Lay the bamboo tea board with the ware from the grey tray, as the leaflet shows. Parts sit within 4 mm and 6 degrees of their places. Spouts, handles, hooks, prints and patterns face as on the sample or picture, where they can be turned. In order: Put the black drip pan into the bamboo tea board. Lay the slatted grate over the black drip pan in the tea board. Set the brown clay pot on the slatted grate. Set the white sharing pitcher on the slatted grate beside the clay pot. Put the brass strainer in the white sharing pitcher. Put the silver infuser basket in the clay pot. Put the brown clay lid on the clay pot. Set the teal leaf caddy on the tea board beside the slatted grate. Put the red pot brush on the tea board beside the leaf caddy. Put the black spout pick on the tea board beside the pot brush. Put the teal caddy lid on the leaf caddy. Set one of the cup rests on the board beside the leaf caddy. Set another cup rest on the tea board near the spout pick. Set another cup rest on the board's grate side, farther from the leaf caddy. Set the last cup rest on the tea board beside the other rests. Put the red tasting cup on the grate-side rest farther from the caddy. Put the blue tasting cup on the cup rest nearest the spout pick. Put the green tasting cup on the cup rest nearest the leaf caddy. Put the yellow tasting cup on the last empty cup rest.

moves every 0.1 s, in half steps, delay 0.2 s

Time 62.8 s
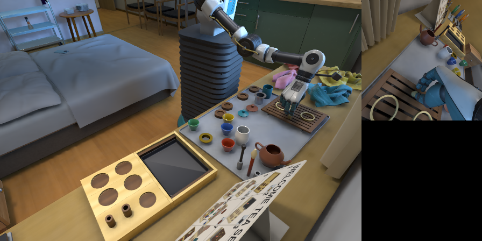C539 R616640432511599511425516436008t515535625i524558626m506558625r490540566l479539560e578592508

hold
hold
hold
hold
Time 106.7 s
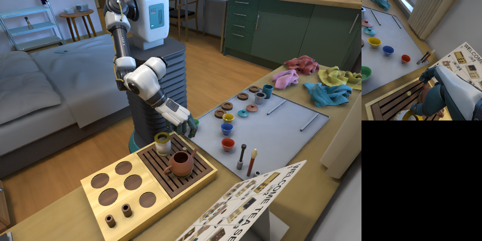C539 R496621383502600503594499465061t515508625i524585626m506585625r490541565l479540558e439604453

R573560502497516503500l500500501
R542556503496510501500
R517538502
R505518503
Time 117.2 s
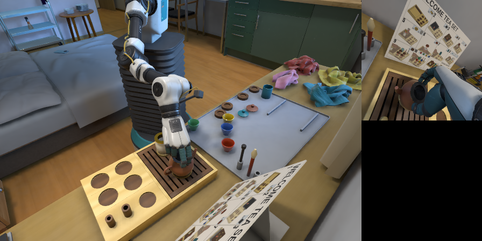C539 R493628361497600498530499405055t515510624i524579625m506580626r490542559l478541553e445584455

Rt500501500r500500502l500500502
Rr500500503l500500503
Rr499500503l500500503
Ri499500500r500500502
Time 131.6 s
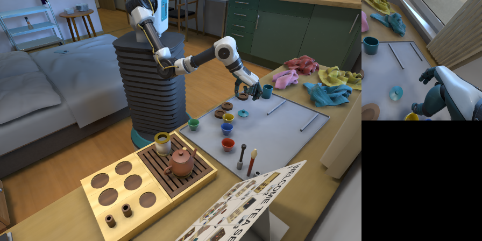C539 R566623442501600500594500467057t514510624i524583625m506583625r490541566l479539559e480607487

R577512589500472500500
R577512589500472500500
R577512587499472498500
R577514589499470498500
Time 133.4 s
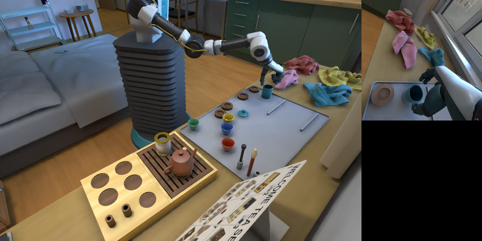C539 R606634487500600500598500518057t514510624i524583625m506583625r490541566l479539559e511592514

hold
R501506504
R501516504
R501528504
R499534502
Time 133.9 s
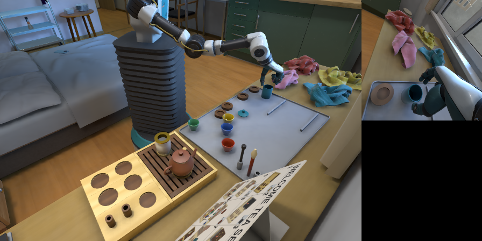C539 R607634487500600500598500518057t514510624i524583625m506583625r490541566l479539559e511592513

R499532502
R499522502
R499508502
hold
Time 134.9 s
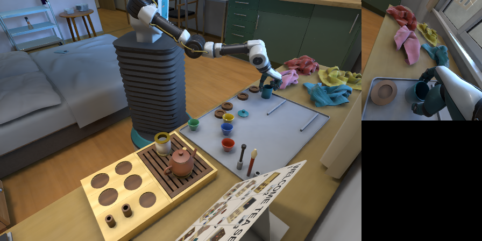C539 R607643487500600500598500518057t515511624i524583625m506583625r490541566l479539559e511592513

Rt500504500i500495500m500496500
Rt500504500i500495500m500496500
Rt500499500i500498500m500496500
Rt500502500m501500500
Rt500507499i500497499m500499499r500500499l500500499
Rt501513498i500495499m500497499r500500497l500500497
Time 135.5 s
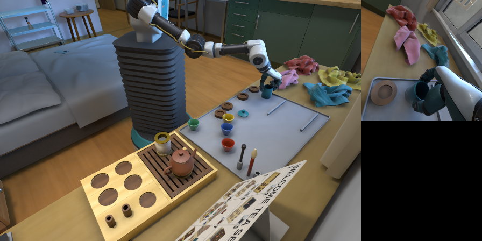C539 R607643487500600500598500518046t515515625i524576626m506576625r490541566l479539559e511592513

Rt501514498i499494499m500495499
R499488502t501513498i499492499m500494499r500500497
R499474502t501513498m500493499r500500497l501501498
R501452504498498501500l501501498
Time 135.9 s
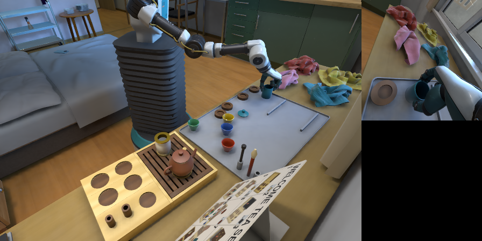C539 R607643487500600500598500518044t515517624i524576625m506576625r490540564l479540557e511592513

R504430507r500500497l501501498
R508412508500498500500r500500497l500500498
R508404508500496500500
R508402508r500501497l500500498
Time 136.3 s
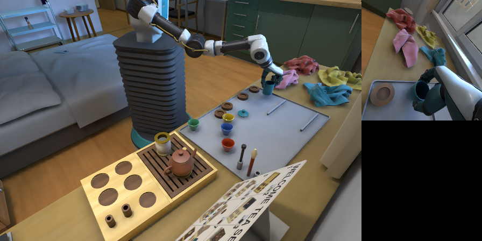C539 R607637487500600500598500518043t515517624i524575625m506575625r490540561l479540555e512591514

R509406510500496500500
R508420508
R506440507r499501499l500501499
R502462506
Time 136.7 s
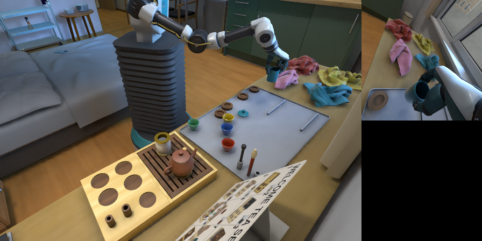C539 R610617489500600500598500521043t515517624i524575625m506575625r490541557l479541552e516585514

hold
R499492504500498500500r500501499
hold
hold
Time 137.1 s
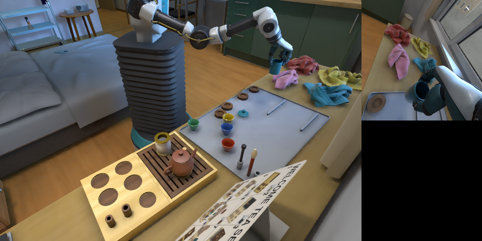C539 R610609489500600500598500521043t515517624i524575625m506575625r490542556l478542551e518581513

hold
B502498495
B504495486
B507491475
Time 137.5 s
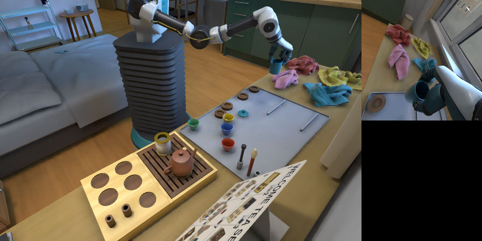C539 R611609489500600500598500522043t515517624i524575625m506575625r490543556l478542551e518581513

B510488466
B512484457
B514481448
B516478441
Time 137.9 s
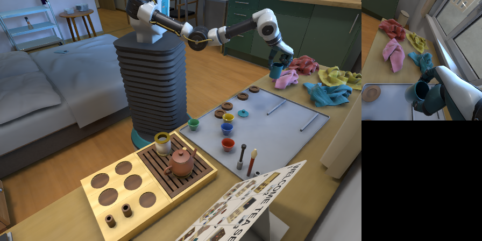C539 R606609475500600500599500516043t515517624i524575625m506575625r490543556l478542551e515581505

B518476434
B520474428
R498496501 B520472424
B521470421
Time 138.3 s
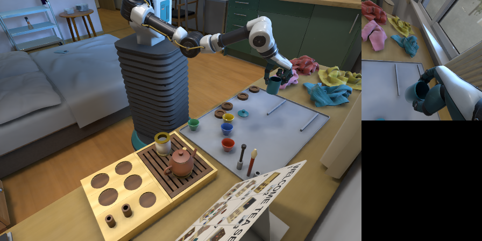C539 R590609438500600500600500498043t515517624i524575625m506575625r490543556l478542551e505581483

B522470419
B522470417
B521470419
B521471422
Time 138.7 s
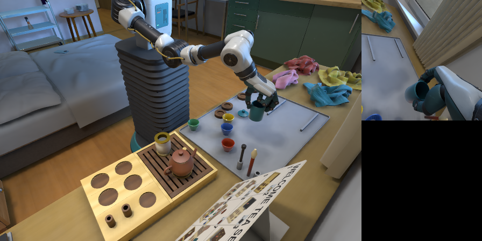C539 R558608394500600500597500475043t515517624i524575625m506575625r490543556l478542551e486581458

B520473425
B519475430
B517476436
B515479443
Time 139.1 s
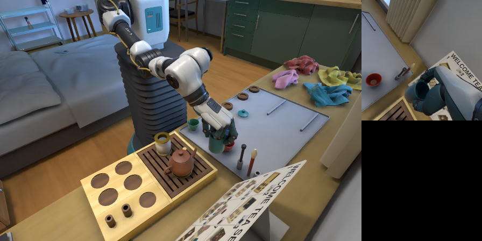C539 R516609359500600500588500453043t515517624i524575625m506575625r490543556l478542551e462581438

B514482450
B512485458
B509489468
Rt502513498 B506493478
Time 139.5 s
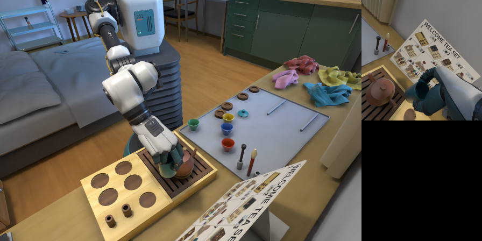C539 R480609340500600500579500438043t515517624i524575625m506575625r490543556l478542551e441581427

B503496489
hold
hold
hold
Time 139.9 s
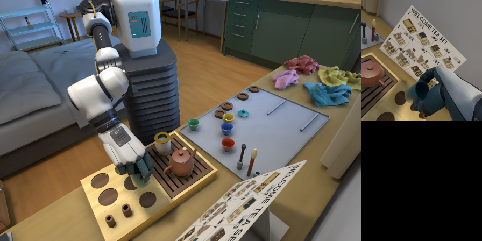C539 R465609334500600500574500433043t516517624i524575625m506575625r490543556l478542551e432581424

hold
hold
R501514502
R503534503
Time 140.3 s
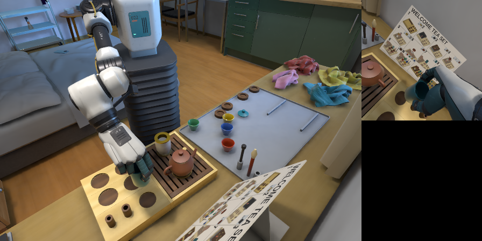C539 R466609334500600500574500433043t516517624i524575625m506575625r490543556l478542551e432581423

R503560503
R505572503498500501500
R503580503
R503574503
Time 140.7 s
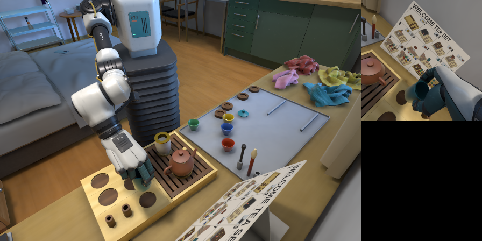C539 R466615334500600500574500433043t516517624i524575625m506575625r490543556l478542551e431583424

R502558501
R501540502
R501522502
R501514504498500501500
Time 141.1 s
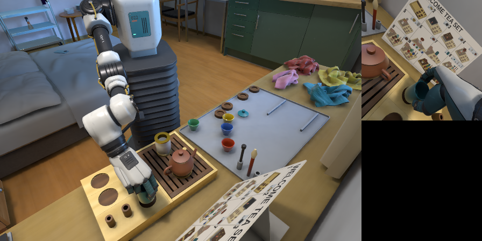C539 R466631334500600500574500433043t516517624i524575625m506575625r490543556l478542551e431586426

R501506504t500513498
R501504504
hold
hold
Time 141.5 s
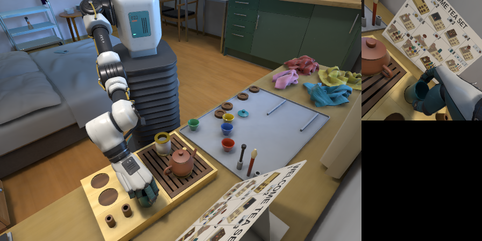C539 R466635334500600499574500433043t516517624i524575625m506575625r490543556l478542551e431587426

Rt500510499i500495500m500495499
Rt500503500i500498500m500498500
Rt500499500i500501500m500501500
R501498504t500497500i500503500m500503500
Rt500495500i500505500m500505500
Rt500494500i500507500m500507500r500500503l500500503
Rt500497500i500505500m500505500r500499504l500499503
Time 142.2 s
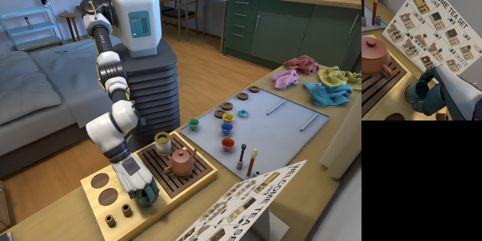C539 R466636333500600499574499433047t516515624i524577626m506576625r490543556l478542551e431587426

Rr500498507l501498506
Rr500499504
Rr500500504l500500503
R501494502r500500502l500500502
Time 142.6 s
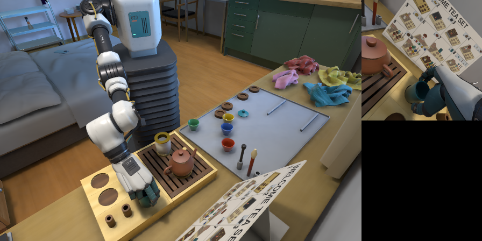C539 R466636334500600499574500433057t515510624i524583626m507583625r490541560l478540555e431587426

R501478504r500500502
R499460504500498500500r500500502
R497434513500490500500r500500502l500500501
R494416524500482500500r500499501
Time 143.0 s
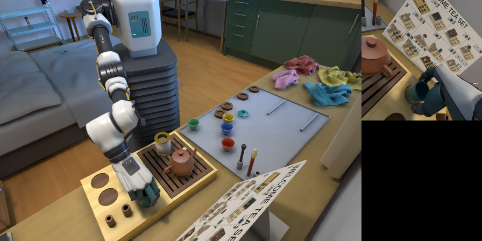C539 R466635334500600499574500433057t515510624i524583626m507583625r490541564l479540558e431587426

R492414533502474499500l500499501
R491428537502468499500
R492448533502472499500
R495468526502478499500
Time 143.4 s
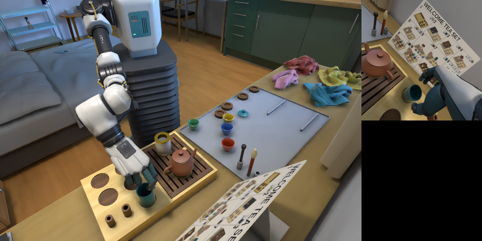C539 R465620337500600499581499441057t515510624i524583626m507583625r490540566l478539559e430587426

R498484515
R500492506
hold
hold
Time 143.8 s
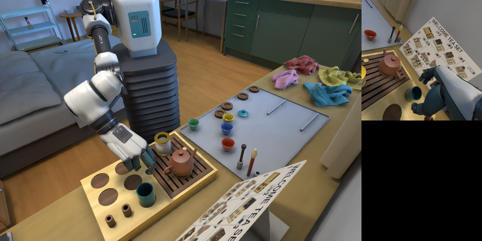C539 R464613342501600500589499455057t515510624i524583626m507583625r490540566l478539560e428587426

B501502504
B503506516
B507512532
B511518548
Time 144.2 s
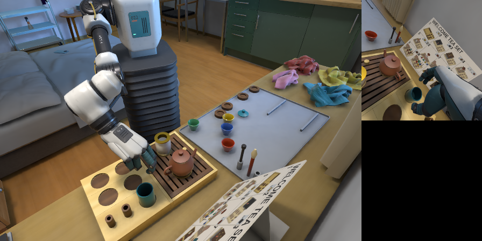C539 R465613342501600500589499455057t515510624i524583626m507583625r490540566l478539560e429587425

B513523559
B514526567
B515527569
B514526566
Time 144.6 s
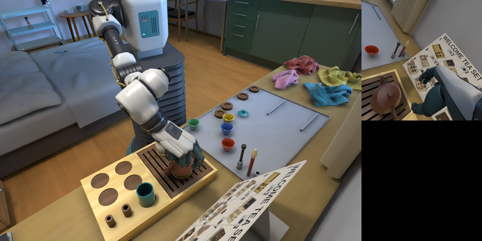C539 R501614346500600501595500469057t515510624i524583626m507583625r490540566l478539560e449587423

B512523559
B510518546
B507512531
B503505514
